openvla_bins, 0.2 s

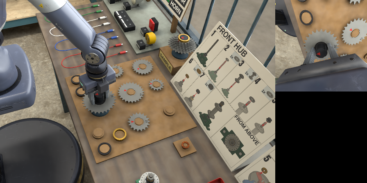R -135 22 959, -6 64 77, 82 -40 40, 43. Base. Camera 828, 7 -63 -77

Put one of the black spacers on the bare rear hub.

128 128 128 128 128 128 133 128 128 128
